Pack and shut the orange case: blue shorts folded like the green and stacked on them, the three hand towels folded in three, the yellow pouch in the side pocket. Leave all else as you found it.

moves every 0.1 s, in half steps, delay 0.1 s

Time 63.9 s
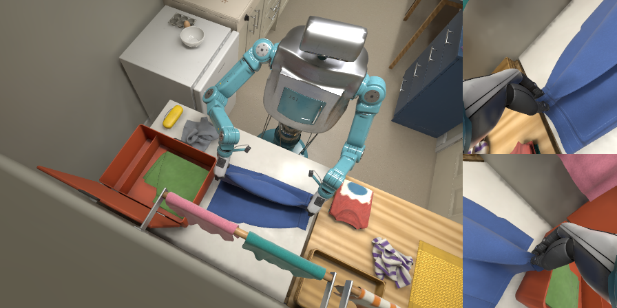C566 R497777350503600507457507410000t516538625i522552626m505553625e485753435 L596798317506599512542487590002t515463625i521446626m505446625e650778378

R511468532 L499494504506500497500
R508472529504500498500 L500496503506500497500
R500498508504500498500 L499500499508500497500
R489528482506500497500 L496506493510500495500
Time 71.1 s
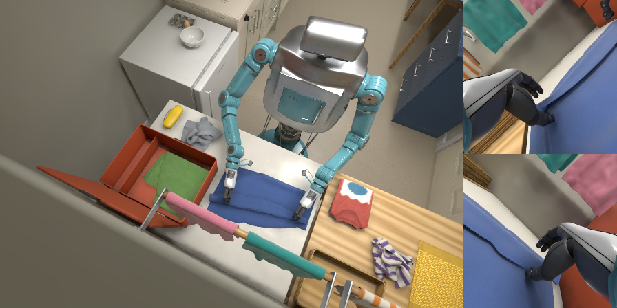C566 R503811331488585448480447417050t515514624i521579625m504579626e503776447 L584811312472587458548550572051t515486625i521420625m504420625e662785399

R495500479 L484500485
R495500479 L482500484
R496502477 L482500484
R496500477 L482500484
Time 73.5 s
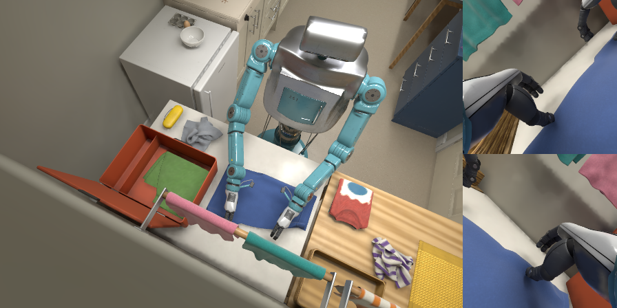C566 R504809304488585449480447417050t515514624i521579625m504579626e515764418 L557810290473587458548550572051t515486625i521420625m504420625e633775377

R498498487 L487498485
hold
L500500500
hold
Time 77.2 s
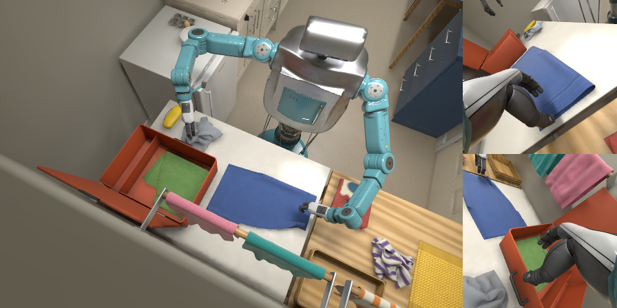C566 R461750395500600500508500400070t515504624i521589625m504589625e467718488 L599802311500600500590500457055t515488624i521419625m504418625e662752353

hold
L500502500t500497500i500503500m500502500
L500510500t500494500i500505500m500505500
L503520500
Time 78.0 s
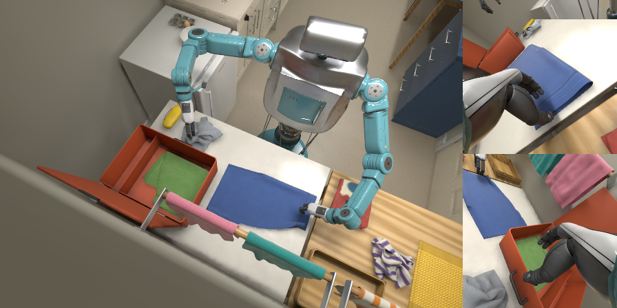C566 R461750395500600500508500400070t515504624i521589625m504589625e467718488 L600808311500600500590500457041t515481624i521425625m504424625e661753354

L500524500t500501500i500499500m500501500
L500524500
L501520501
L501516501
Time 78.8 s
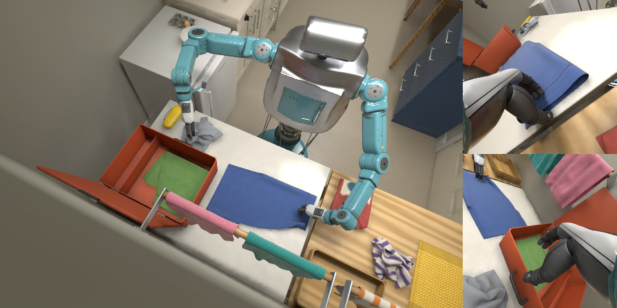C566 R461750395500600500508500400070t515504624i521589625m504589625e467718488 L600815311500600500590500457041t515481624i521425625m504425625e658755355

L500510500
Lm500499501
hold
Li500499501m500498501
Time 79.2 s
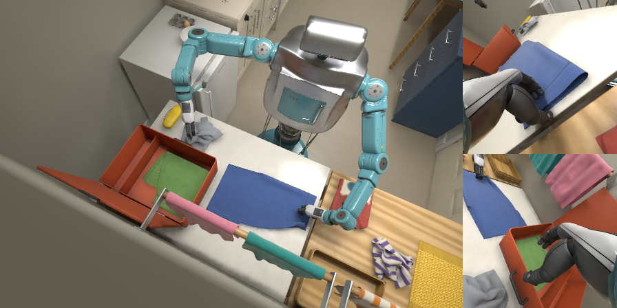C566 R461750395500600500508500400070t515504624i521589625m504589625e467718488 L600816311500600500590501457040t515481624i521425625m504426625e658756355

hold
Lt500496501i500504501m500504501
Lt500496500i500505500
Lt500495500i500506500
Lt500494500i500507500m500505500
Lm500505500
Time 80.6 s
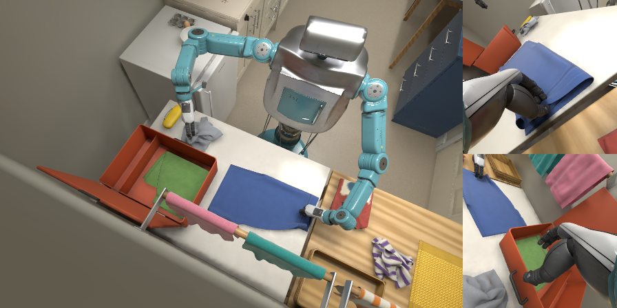C566 R461750395500600500508500400070t515504624i521589625m504589625e467718488 L599816311499600500590501457010t516466624i521442626m504441625e658756355

Lm500505500
Lt500495500m500505500
Lt500493499m500505500
Lt500493499m500500499
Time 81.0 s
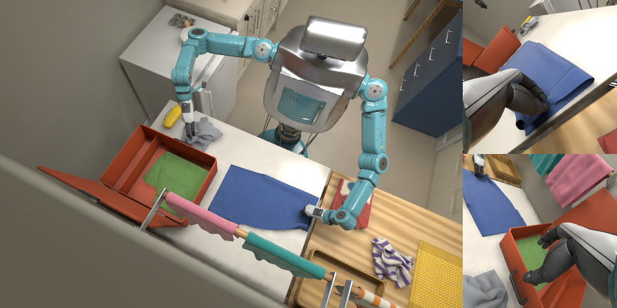C566 R461750395500600500508500400070t515504624i521589625m504589625e467718488 L599816311499600500590501457003t516462625i521442625m504445626e658756355

Lt500493500m500499500
Lt500494500
Lt500494499
Lt500493497i500504499m500502499
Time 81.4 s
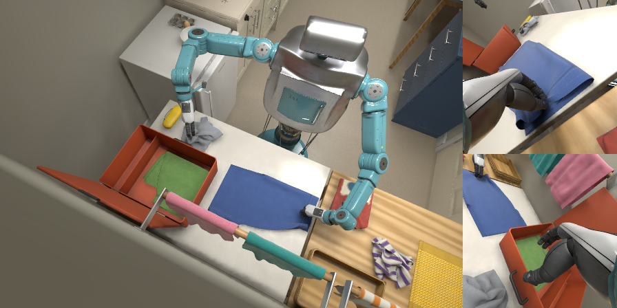C566 R461750395500600500508500400070t515504624i521589625m504589625e467718488 L600816311500600500590500457000t516458626i521441625m504444626e658756355

Lt501480492i499513496m500508497
Lt503470486i499520492m500512495
Lt503467485i499521491m501512495
hold
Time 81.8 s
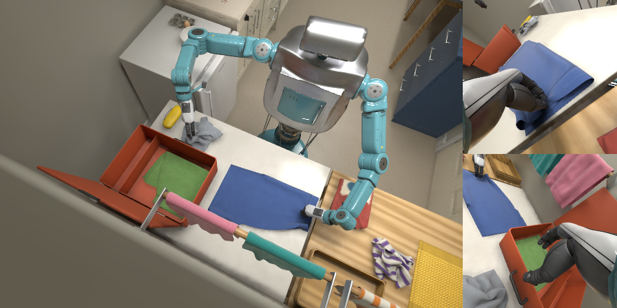C566 R461750395500600500508500400070t515504624i521589625m504589625e467718488 L600816311500600500590500457000t516457625i521443625m504448624e658756355

L503506500t503468485
hold
hold
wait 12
L503496500t504473488i503518493m500505497
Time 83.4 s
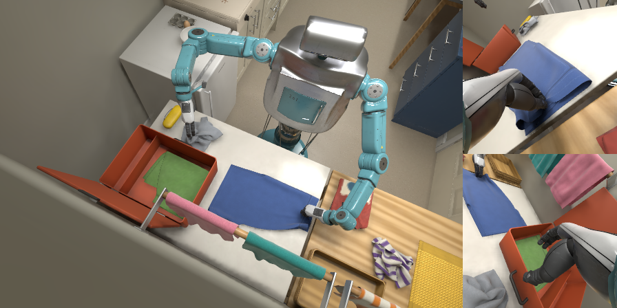C566 R461750395500600500508500400070t515504624i521589625m504589625e467718488 L600816311500600500590500457000t514456625i517443625m505448624e658756355

L503490500t502495497i503504498m500492500
L503490500t501520500i503484501m500484501
L500494500t500525500i499479500m500480501
L500496500t501527500i500477500m500483501
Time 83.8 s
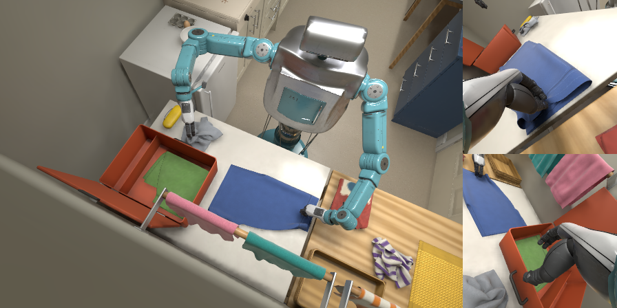C566 R461750395500600500508500400070t515504624i521589625m504589625e467718488 L600814311500600500590500457021t515469625i521432626m504434625e659755355

Lt500518499i500488499m500487500
L501498499t500508499i500496500
L500498500
L500498500
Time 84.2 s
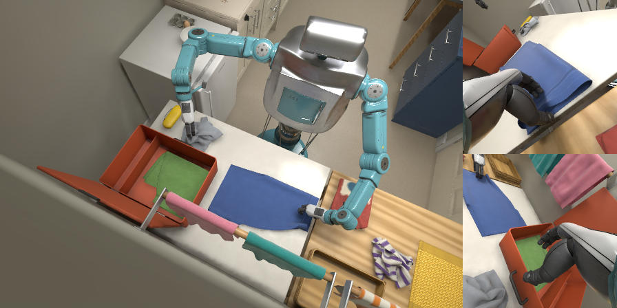C566 R461750395500600500508500400070t515504624i521589625m504589625e467718488 L600814311500600500590500457050t516485624i521420625m504421625e659755355

L500494500
L501478499
L503458497e518484492
L504448498e522480491
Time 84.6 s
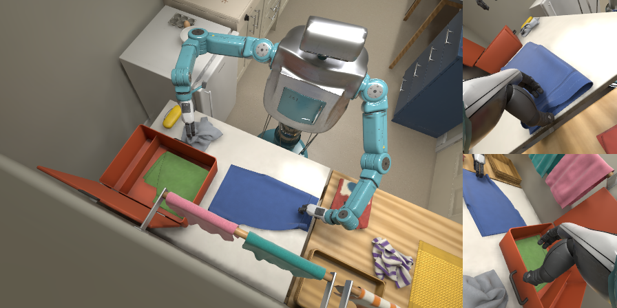C566 R461750395500600500508500400070t515504624i521589625m504589625e467718488 L600809311500600500590500457050t515486624i521420626m504421625e661754354

L508446500500498500500
L519446509500486500500
L532448522500474500500
L541450530500468500500
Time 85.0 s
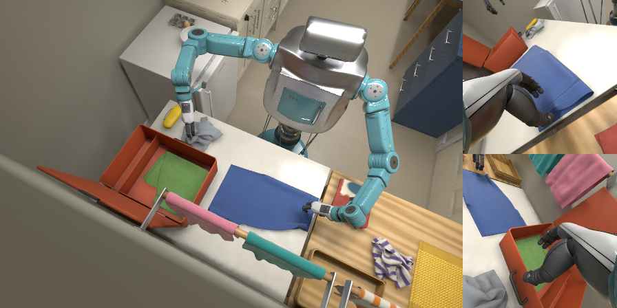C566 R461750395500600500508500400070t515504624i521589625m504589625e467718488 L604798313500600500594499466050t515486624i521420626m504421625e671751355

L542448531501466501500
L541446530501466501500
L541446530501466501500
L541448530500466500500
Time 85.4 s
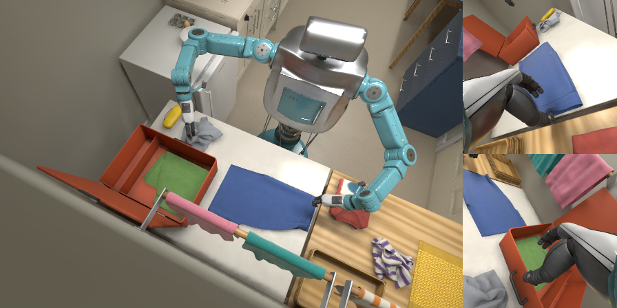C566 R461750395500600500508500400070t515504624i521589625m504589625e467718488 L613787319500600500599500489050t515486624i521420626m504421625e688747362

L541448530500466500500
L541448530501466501500
L539452528501470501500
L525470518503480500500
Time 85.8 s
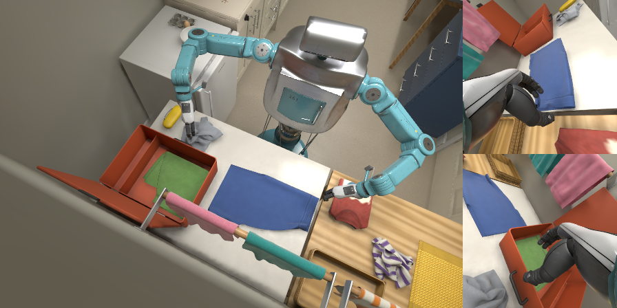C566 R461750395500600500508500400070t515504624i521589625m504589625e467718488 L621776325500600499599500513050t515486624i521420626m504421625e702737369

L509488508
L500498500
hold
hold
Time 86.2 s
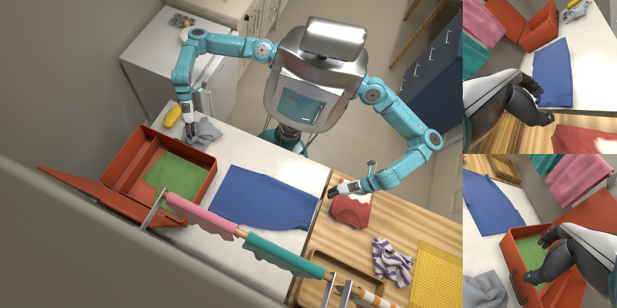C566 R461750395500600500508500400070t515504624i521589625m504589625e467718488 L622775326500600500599500517050t515486624i521420626m504421625e703735370

R528508479500492500500t500496500i500504500m500504500
R555516456500484500500t500490500i500510500m500510500
R572520444500478500500t500489500i500508500m500511500e494538439
R572520444500478500500i500507500e496532436
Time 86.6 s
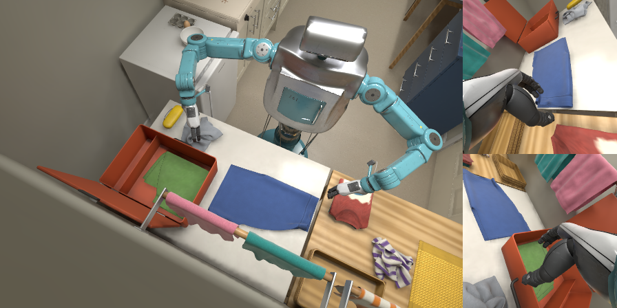C566 R470752388500600500517500402087t515496624i521597625m504598625e466723480 L622775326500600500599500517050t515486624i521420626m504421625e703735370

R569520447500478500500
R569520447500478500500i500502500
R570520445500478500500
R572518444500480500500
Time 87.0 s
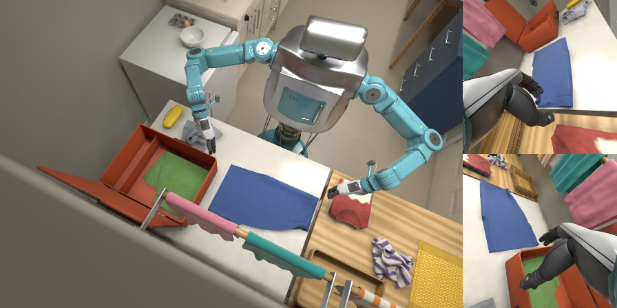C566 R485756376500600500533500406093t515493624i521601625m504601625e466730466 L622775326500600500599500517050t515486624i521420626m504421625e703735370

R570520445500480500500 L500500500
R569522447500478500500
R568534445500476500500
R566544447500474500500
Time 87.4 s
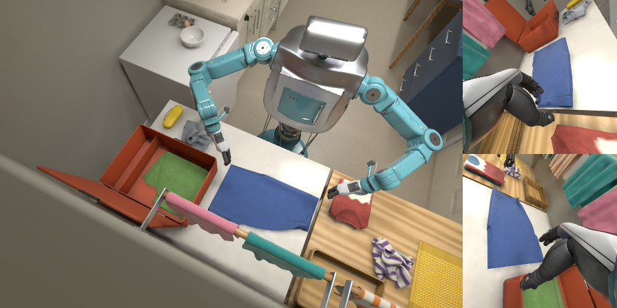C566 R499762365500600501547501412093t515493624i521601625m504601625e470736451 L622775326500600500599500517050t515486624i521420626m504421625e703735370

R565550445499474499500
R565554445499474499500
R565554445500474500500
R565552445499474501500
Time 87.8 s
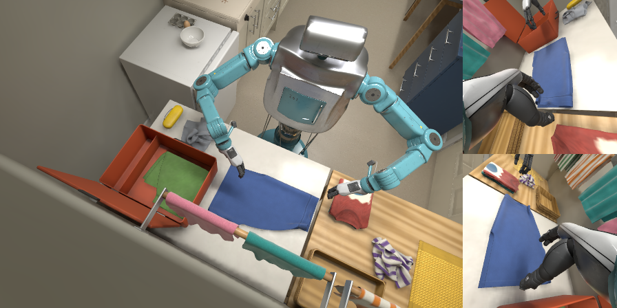C566 R513773354500600501563501422093t515493624i521601625m504601625e478742437 L622775326500600500599500517050t515486624i521420626m504421625e703735370

R565552445497472500500
R565554445499472499500
R565552445500474500500e554508436
R563554447499474501500
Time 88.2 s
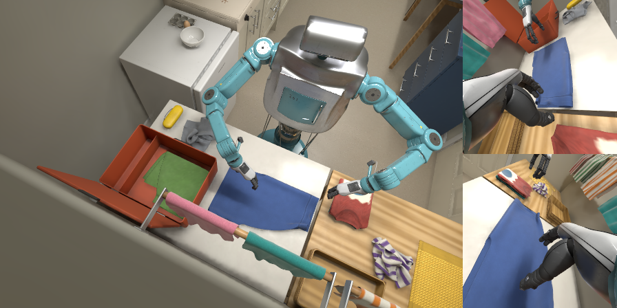C566 R526784342500600501577500436093t515493624i521601625m504601625e489745423 L622775326500600500599500517050t515486624i521420626m504421625e703735370

R554556457499478501500
R546560466500482500500
R539564470500484500500
R539564470497484500500
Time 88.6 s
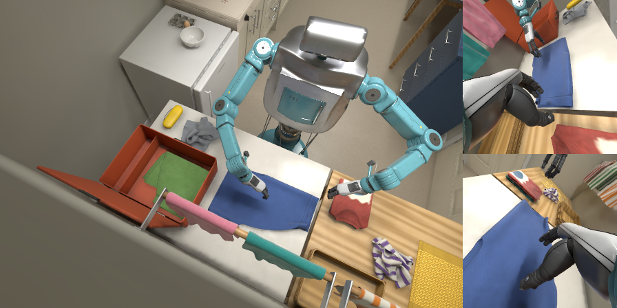C566 R536796334500600501586500448093t515493624i521601625m504601625e501747413 L622775326500600500599500517050t515486624i521420626m504421625e703735370

R539564470497484500500
R536562470500486500500
R522550482500492500500
R508536494
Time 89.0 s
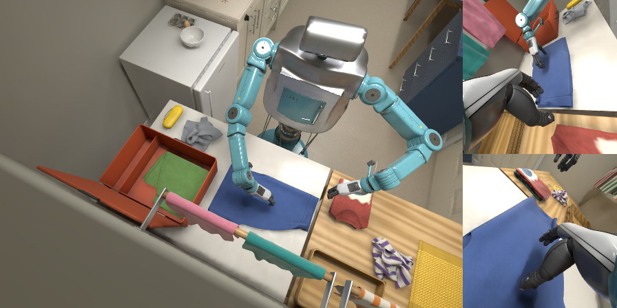C566 R543808329501600501590500457093t515493624i521601625m504601625e516747405 L622775326500600500599500517050t515486624i521420626m504421625e703735370

R499532501499500501500
R500530500
R500530497
R500528497
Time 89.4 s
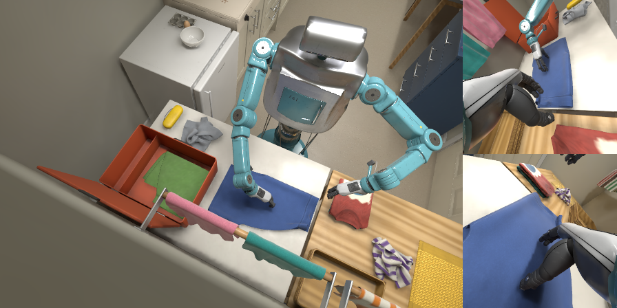C566 R543815329500600500590500457093t515493624i521601625m504601625e520747404 L622775326500600500599500517050t515486624i521420626m504421625e703735370

R499518501
hold
hold
Rt501500501
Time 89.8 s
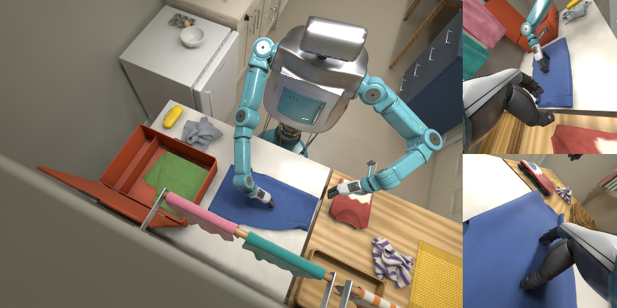C566 R543816329500600500590499457093t515493624i521601625m504601625e522747403 L622775326500600500599500517050t515486624i521420626m504421625e703735370

hold
Rt501506501i500495500m500494501
R499506501t500505500
Rm500494500e503490494
Rt500505500i500495500m500495500
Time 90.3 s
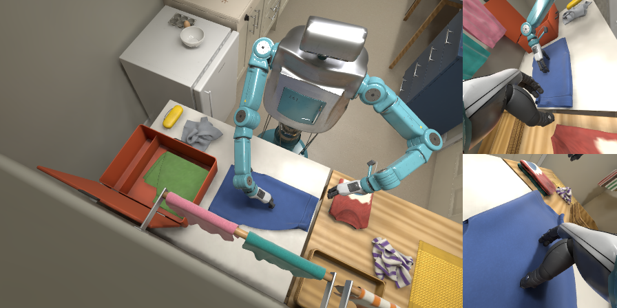C566 R544816329501600499590499457087t515495624i521596625m504598625e522746403 L622775326500600500599500517050t515486624i521420626m504421625e703735370

R496506502t500506500i500495500m500495500
Rt500506500i500495500m500494500
Rt500506500i500495500
Rt500507500i500495500m500494500
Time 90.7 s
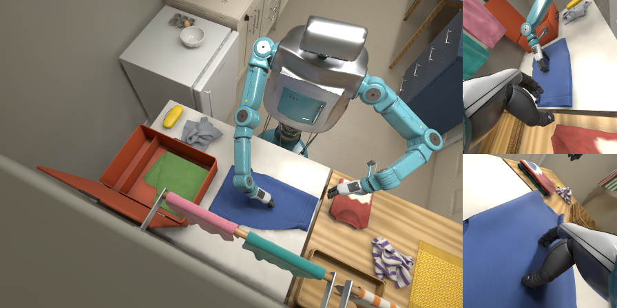C566 R544816329500600499590499457079t515499624i521592625m504594625e523745402 L622775326500600500599500517050t515486624i521420626m504421625e703735370

Rt500507500i500494500m500494500
Rt500507500i500494500
Rt500507501i500494501m500495501
Rt500507501i500494501m500495501
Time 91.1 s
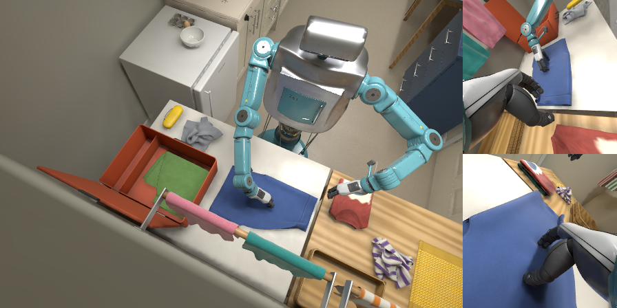C566 R543816329500600499590500457070t515504624i521587625m504590625e523745402 L622775326500600500599500517050t515486624i521420626m504421625e703735370

Ri500495500m500495500
Rm500495500
Rm500495500
Ri500495500m500495500
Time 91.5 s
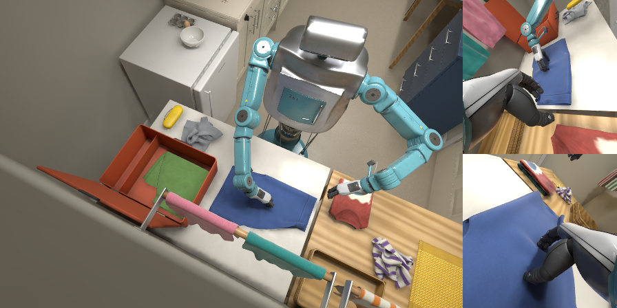C566 R543816328500600499590500457064t515506625i521584625m504586625e523745402 L622775326500600500599500517050t515486624i521420626m504421625e703735370

Ri500495500m500495500
Ri500495500m500495500
Ri500495500m500495500
Ri500495500m500495500
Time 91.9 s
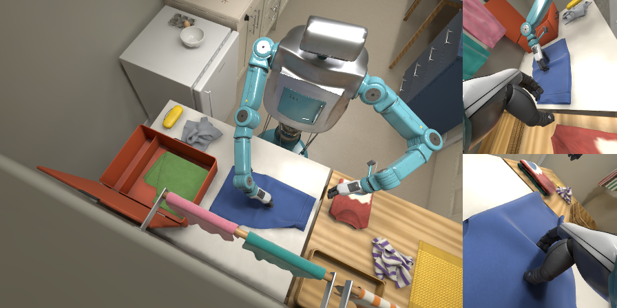C566 R543816328500600499590500457060t515507625i521580625m504582625e523745402 L622775326500600500599500517050t515486624i521420626m504421625e703735370

Rt500504500i500495500m500495500
Ri500495500m500495500
Ri500495500m500495500
Rt500505500i500495500m500495500
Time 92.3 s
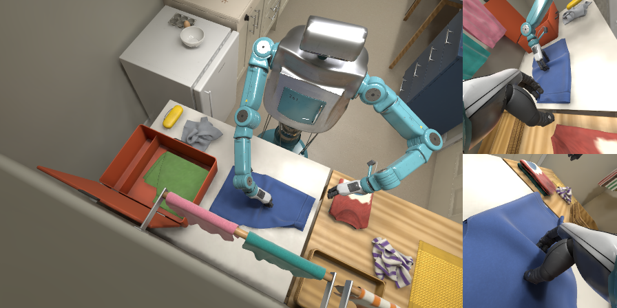C566 R543816328500600499590500457054t515507625i521576625m504577625e523745402 L622775326500600500599500517050t515486624i521420626m504421625e703735370

Ri500495500m500495500
Ri500495500m500495500
Rt500505500i500494500m500495500
Rt501506500i500494500m500495500
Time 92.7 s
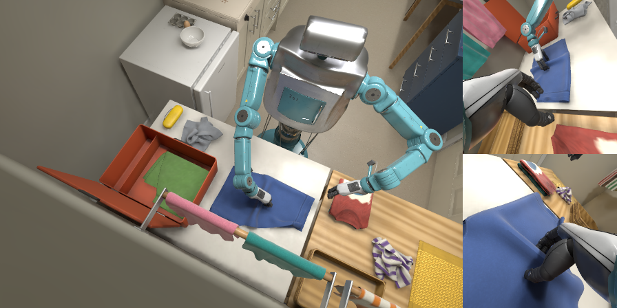C566 R544816328500600499590500457048t515509625i521571626m504573625e523745402 L622775326500600500599500517050t515486624i521420626m504421625e703735370

Ri500494500m500495500
Rt500506500i500493500m500495500
Rt500506500i500493500m500495500
Rt500507500i500493500m500495500
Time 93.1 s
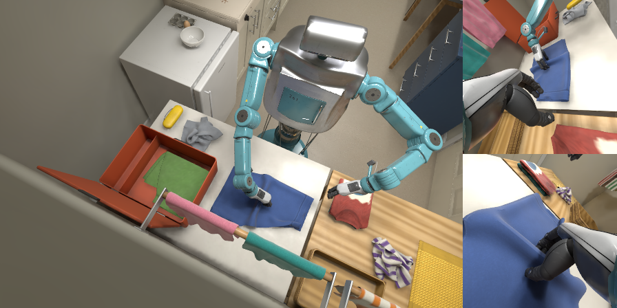C566 R544816328500600499590500457038t515513625i521565626m504567625e523745402 L622775326500600500599500517050t515486624i521420626m504421625e703735370

Rt500507500i500492499m500495500
Rt500507500i500492499m500495500
Rt500507500i500492499m500495500
Rt500508500i500493500m500495500
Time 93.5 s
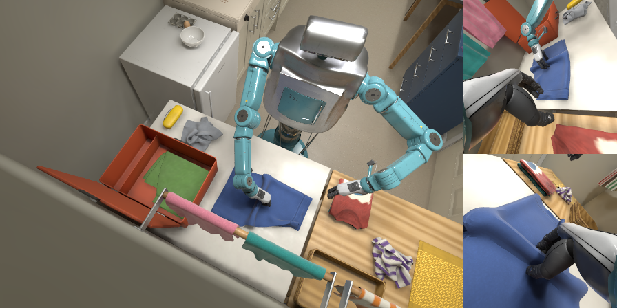C566 R543816328500600500590500457027t515518625i521558626m504561625e523745402 L622775326500600500599500517050t515486624i521420626m504421625e703735370

Rt500509499i500493499m500495500
Rt500509499i500493499m500495500
Rt500509500i500493499m500495500
Ri500494499m500495500
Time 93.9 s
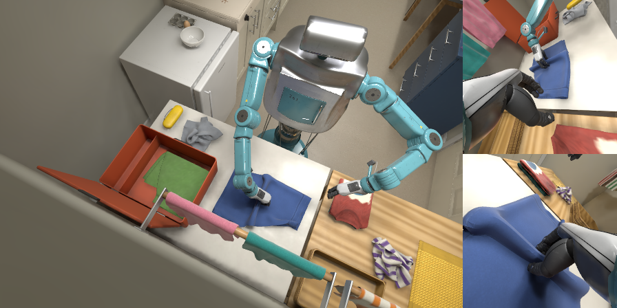C566 R543816328500600500590500457015t515524625i521552626m504555625e523745402 L622775326500600500599500517050t515486624i521420626m504421625e703735370

Rt500505500i500494499m500495500
Rt500503499m500495500
Rm500494500
Rt501511498m500498499
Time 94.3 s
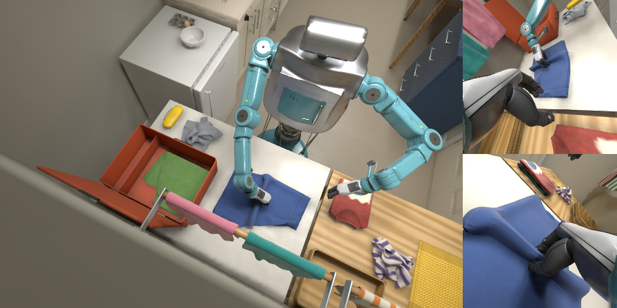C566 R543816328500600500590500457010t515525625i521548625m504550626e523745402 L622775326500600500599500517050t515486624i521420626m504421625e703735370

Rt502523494i499491496m500496497
Rt503533489i498485493m501494495
Rt503534487i497482491m501491495
hold
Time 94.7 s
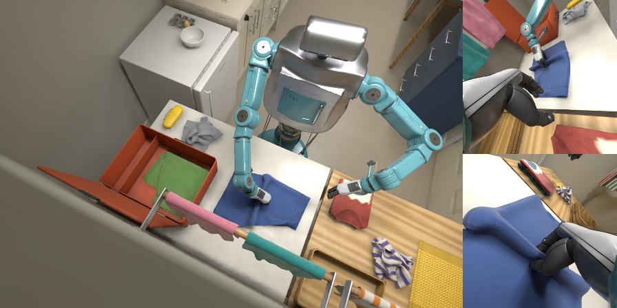C566 R543816328500600500590500457004t515530624i521548625m505550625e523745402 L622775327500600500599500517050t515486624i521420626m504421625e703735370

Ri497481491
Rt503532487m499490495
Rt503533487i497480490m499489495
hold
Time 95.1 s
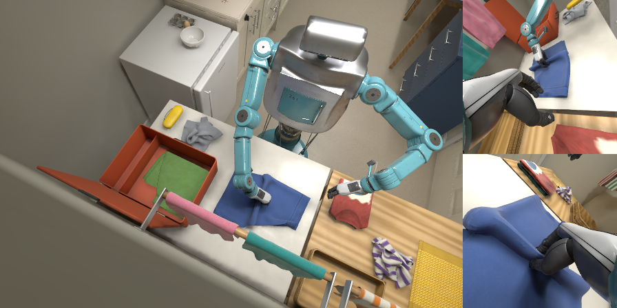C566 R543816328500600500590500457003t515530625i521547624m502548625e523745402 L622775327500600500599500517050t515486624i521420626m504421625e703735370

Rt504535486m503490495
Rm503490495
hold
R497508503
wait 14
R497506503
hold
hold
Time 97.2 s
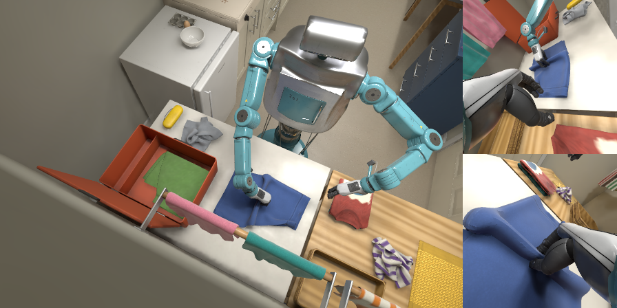C566 R543816328500600500590500457003t515530625i521547625m502548625e522745403 L622775326500600500599500517050t515486624i521420626m504421625e703735370

Re493498499
hold
hold
hold
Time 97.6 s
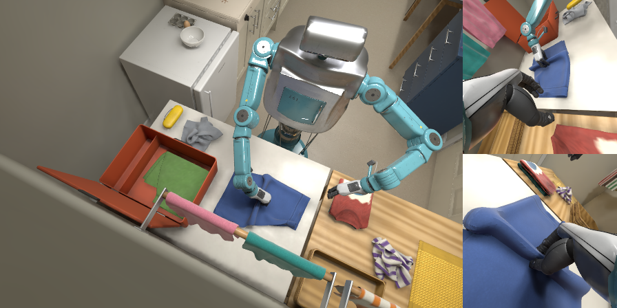C566 R543816329500600500590500457003t515530625i521547625m502548625e522745402 L622775326500600500599500517050t515486624i521420626m504421625e703735370

hold
R499494501
R497482503
R499474501
R499472501
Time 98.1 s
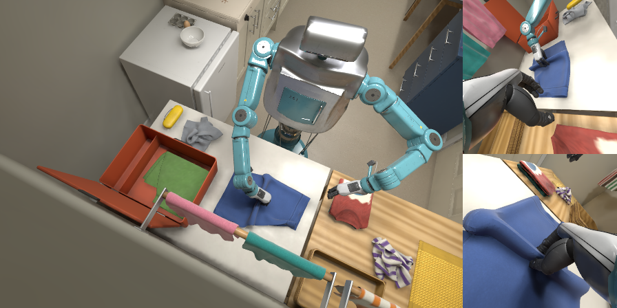C566 R543814329500600500590500457003t515530625i521547625m502548625e517745404 L622775326500600500599500517050t515486624i521420626m504421625e703735370

R500470500
R500470500e476486502
R500472500e479484502
R501470501
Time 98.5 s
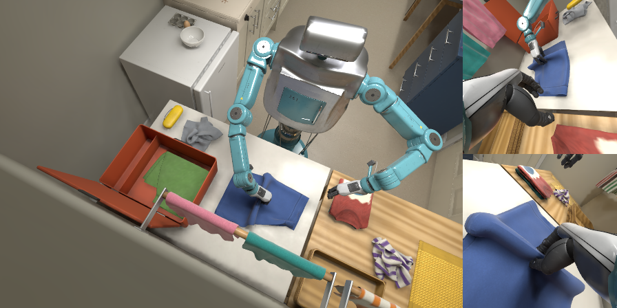C566 R543808329500600500590500457003t515530625i521547625m502548625e512742404 L622775326500600500599500517050t515486624i521420626m504421625e703735370

R500464503t504535486
R499456501
R497450500
R499450501
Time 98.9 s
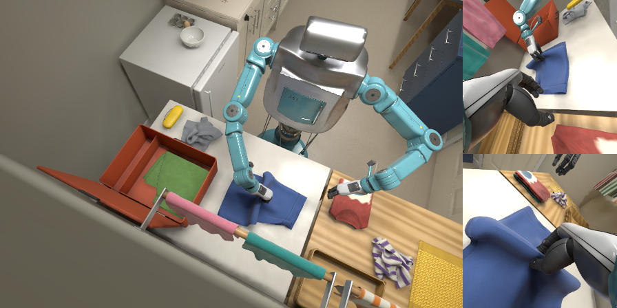C566 R543800329500600500590500457003t515530625i521547625m502548625e508739405 L622775326500600500599500517050t515486624i521420626m504421625e703735370

R499452501
R500452503
R499450501m503489494
R499450501
